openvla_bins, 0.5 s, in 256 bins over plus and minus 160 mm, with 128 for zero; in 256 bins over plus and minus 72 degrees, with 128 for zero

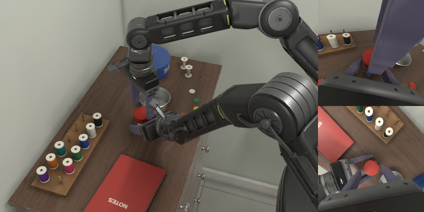R -50 4 1052, 0 72 69, -59 -56 58, 69. L -52 57 1105, -46 0 89, 82 -39 42, 67. Camera 833, 1 -72 -69

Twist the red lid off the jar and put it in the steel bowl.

127 139 140 128 128 128 68 128 128 128 128 128 128 132
